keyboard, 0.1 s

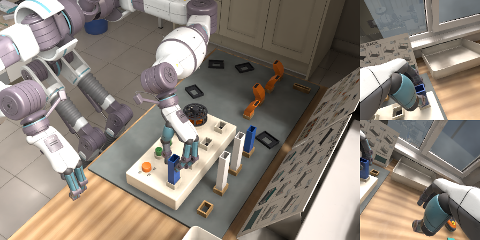R -279 841 665, -1 100 0, 67 0 -75, 45, tips 22 26 153, 30 90 155, 6 91 155. L -6 903 793, -19 94 -29, -85 -1 52, 19, tips 22 -38 153, 34 -77 155, 9 -78 154. Base. Camera 1077, 1 68 73, 100 -1 0

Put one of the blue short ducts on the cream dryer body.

L> thumb 0 1 0 index 0 -1 0 middle 0 -1 0
